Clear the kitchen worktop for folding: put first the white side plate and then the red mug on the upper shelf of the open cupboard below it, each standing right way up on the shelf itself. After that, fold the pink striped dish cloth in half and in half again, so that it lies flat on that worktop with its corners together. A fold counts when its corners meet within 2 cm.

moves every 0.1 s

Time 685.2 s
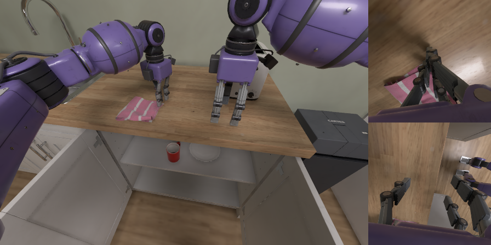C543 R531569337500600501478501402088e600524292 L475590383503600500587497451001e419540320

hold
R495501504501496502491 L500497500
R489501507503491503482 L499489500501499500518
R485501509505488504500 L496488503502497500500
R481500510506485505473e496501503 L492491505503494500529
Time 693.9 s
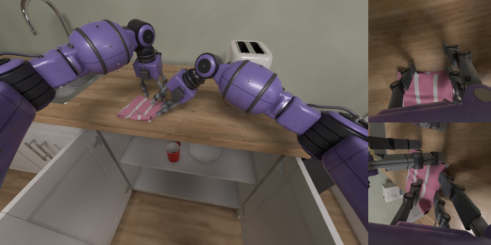C544 R475587368429568518565573479035e579561301 L467589392502599516599500487070e413540317

L503503499
L505502498
L507502498
L508502498
L508501498
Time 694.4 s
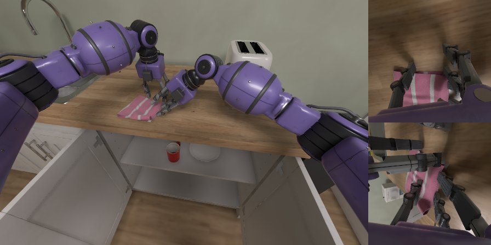C544 R475587368429568518565573479034e579561301 L470590391503599515599499487069e415540318

L507501498
L506501499
hold
L501501500
hold
hold
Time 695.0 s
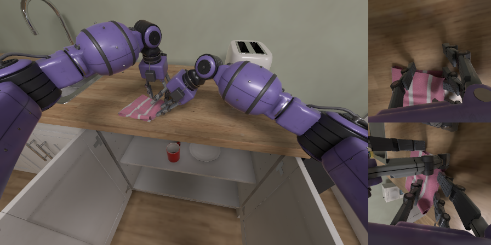C544 R475587368429568518565573479034e579561301 L472590391502599516599500487069e416540318

L499497501
L497493503
L494489507
L490487511
L483487515
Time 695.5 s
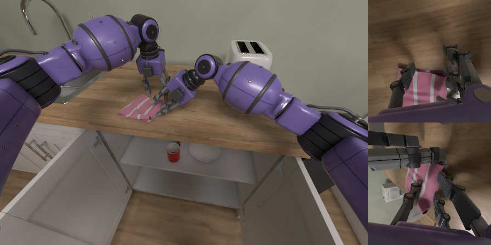C544 R475587368429568518565573479034e579561301 L470585393502599515599500487070e417538319

L476488518
R501498500 L471491517
R503494500 L471493514e495491497
R509491498 L477495509
R515489495e514493496 L486496505
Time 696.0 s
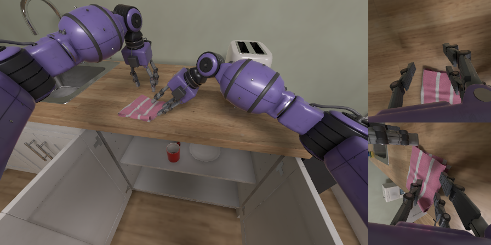C544 R476586368429568518565573479035e581560300 L457581401503599515599499487070e416535318

R515492494e515493496 L495499502
R512494496e511497496 L499500501
R506498498
hold
hold
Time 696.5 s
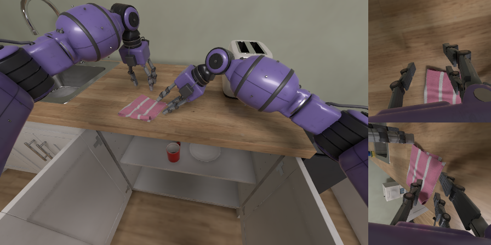C544 R482583366429568518565573479035e586558299 L454580402502599516599500487070e415534318

L500500500
R500499502 L499500499
R503498512501501500500 L493500496499502500500
R505498522502503499500 L486501493499505500500
R504498525502503499500 L481504492499506500500
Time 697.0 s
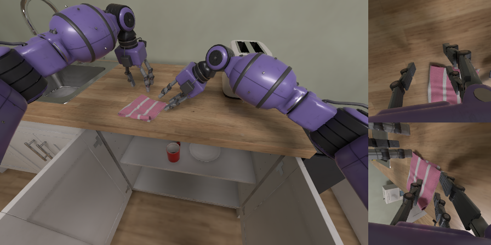C544 R483582373430568521565573479035e584557300 L450581400503599515598500482070e412534317

R502498524502503499500 L480506491498507501500
R501499523502504499500 L481507491498506501500
R500499522503504499500 L485508492498505500500
R498500520503503499500 L491509495499503500500
R497501517502503499500 L497511498
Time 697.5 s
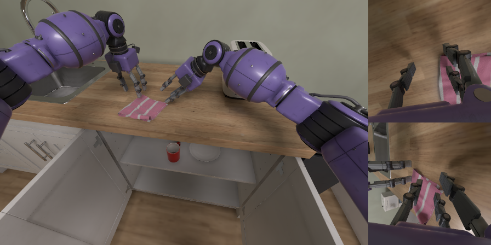C544 R483581385432569527565573478035e577555303 L442585396503599512596500473070e406536313

R496502515502504500500 L500511500
R495503513503504500500 L500509501
R494504510503504499500e495497502 L500507500
R494504507502503499500 L500505500
R496503503
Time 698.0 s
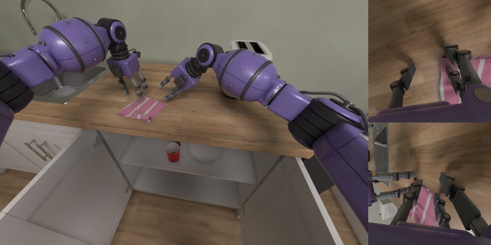C544 R480583390435568534565573477035e573555305 L442589396503599512596500473070e405538313

R499501501501501500500 L500501500
R500500500
hold
hold
R499504501
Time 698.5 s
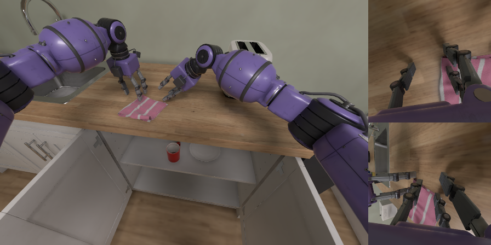C544 R480583390435568535564573477035e573555304 L442589396503599512596500473070e405538313

R498507501
R498508501
R500507500
R500506500
R501505500
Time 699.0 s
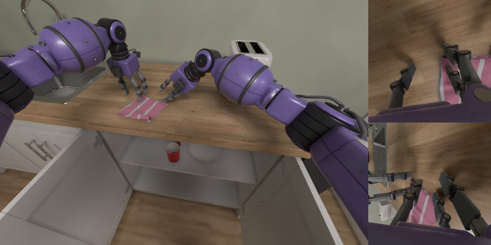C544 R479587391435568535564573477034e572557304 L442589396503599512596500473070e405538313

R501504500
R503502499
R504501499
R506501499
R506500498
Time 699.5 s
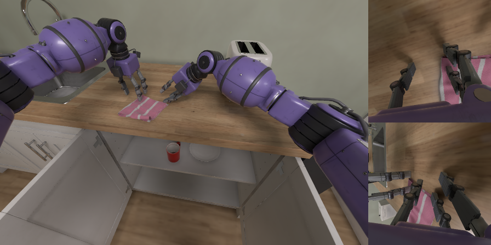C544 R482588390435568535564573477034e574557304 L442589396503599512596500473070e405538313

R507500498
R507501498
R506501498
hold
R501500500
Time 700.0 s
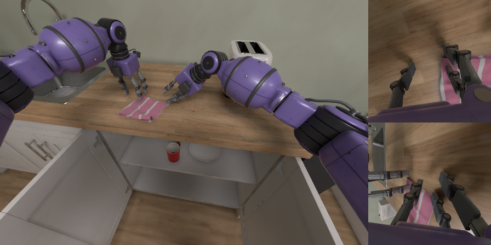C544 R484588389435568535564573477034e577558303 L442589396503599512596500473070e405538313

hold
hold
R503501499
R505501498
hold
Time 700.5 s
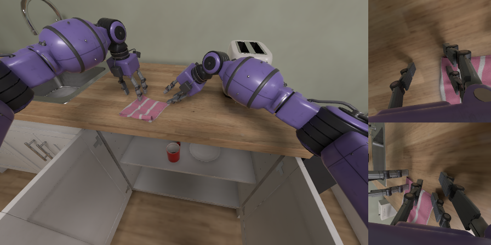C544 R486588388435568535564573477034e578558302 L442589396503599512596500473070e405538313

R502500500
R501495501
R502491501499501500500 L500500500
R502489499497504499500 L500493500
R501490496495509498500 L500486500500500500520
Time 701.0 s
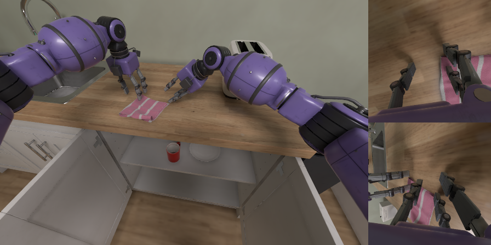C544 R487584388438570536564572472035e578556302 L442587396503599512596500473070e405538313

R499490493493512497500 L498482500499497500500
R498489491491514497500e499480504 L495480499498493500500
R496490489491515497500 L489477499498490500500
R495491488491515497492 L482473498497488500500
R494492487491515497500 L475473496497487500500
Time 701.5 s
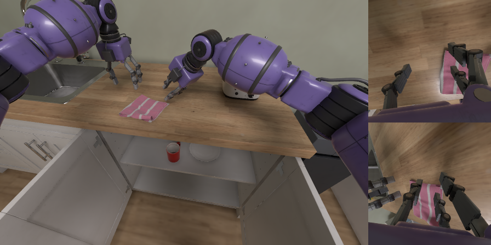C544 R485578382452579539555561444035e578547304 L436574395502600508599499490090e406532313

R492493486491515496484 L470476495497487500500
R491495485490514496500 L467479495497487501500
R490496484490514497476 L465482495496487501500e496486495
R490497484491515497500 L466487494497489500500
R489497484491515497495 L470490494497490500500
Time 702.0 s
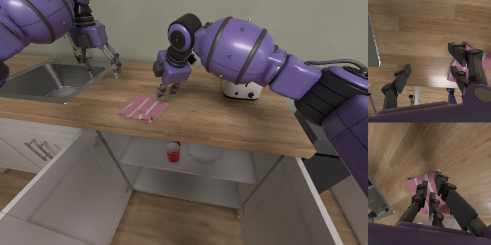C544 R480576374468588536539546421009e570539307 L417564392501600502599499514090e403526311

R487498483491515497500 L475494495498492501500
R487500484490515497500 L482497496499494501500
R488501484490515496500 L490499498499497500500
R487501484491514496500
R487502484491514497500e476492503
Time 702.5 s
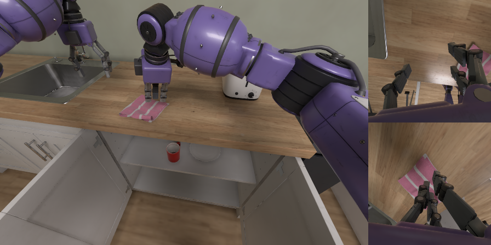C544 R473576365482594527519531407003e557535310 L411563390501600500598499521090e402524310

R487502485491515497500e476491502
R487503486491515497500
R487504487491515497500
R488505488491515497500
R488506489491514497500
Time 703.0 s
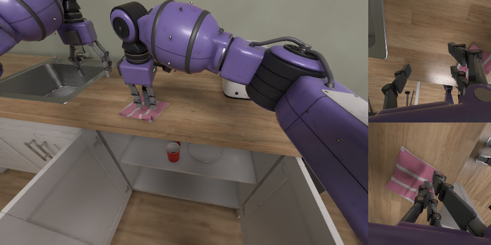C544 R466578357494599514491513401003e543532310 L411562390500600500598500521090e402524310

R490506491492513497500
R491506493492513497500
R493505495494511498500
R494504496496507499500
R497502498497504499500
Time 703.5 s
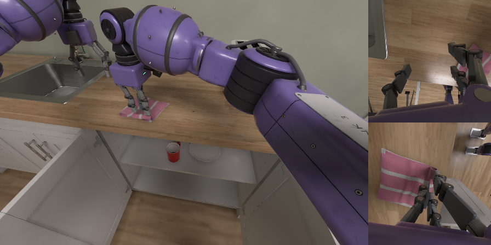C544 R461581354500600500470500405003e532532309 L411562390500600500598500521090e402524310

hold
hold
hold
R501506500
R500511500
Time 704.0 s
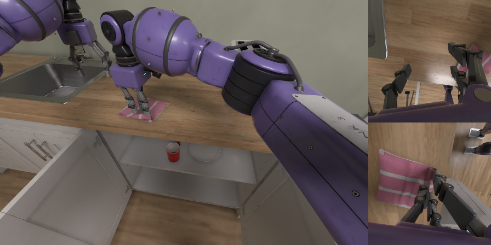C544 R461582354500600500469500405003e532533309 L411562390500600500598500521090e402524310

R500512499
R499510497
R499510495
R499509495
R500509497
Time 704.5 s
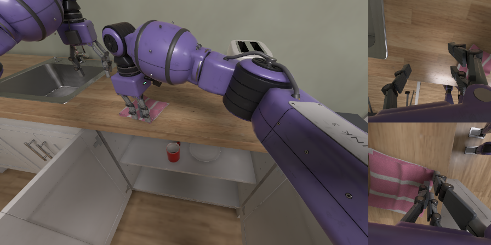C544 R461588352500600500469500405003e533537309 L411562390500600500598500521090e402524310

R500508498
R500507498
R500506499
hold
L500500500
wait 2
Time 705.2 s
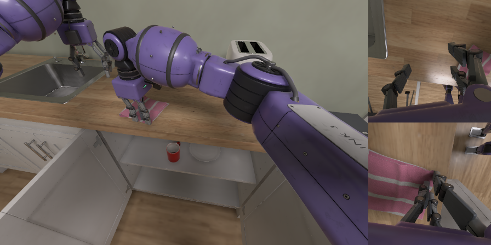C544 R461590351500600500469500405003e533538309 L411562390500600500598500521090e402524310

R500495500
R500485500e500487500
R502476499
R506472497500500500540
R515470494500500500540
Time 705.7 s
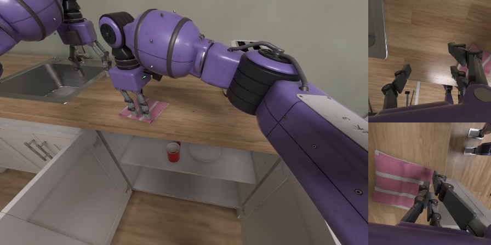C544 R462581351500600500469500405003e535533310 L411562390500600500598500521090e402524310

R523469491500500500540
R531471489500500500540e536480500
R536476487500500500540e542477498
R540481485499500500540e545476495
R542484485499500500540e545480493
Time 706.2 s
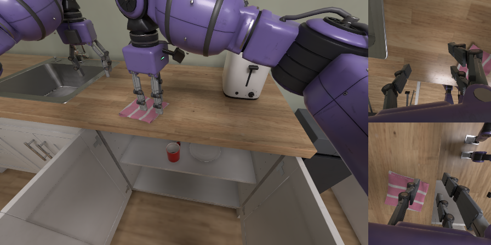C544 R480566344500600501469501405054e555521309 L411562390500600500598500521090e402524310

R543487486499500500536
R543490486
R543493486e541487486
R543494486e543484482
R541495486e539494483
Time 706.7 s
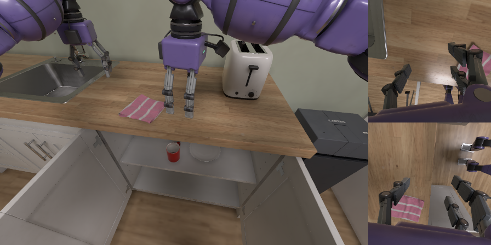C544 R503561336500600501469501405090e579516302 L411562390500600500598500521090e402524310

R536497488e532498485
R529500491
R521499494
R512500497
hold
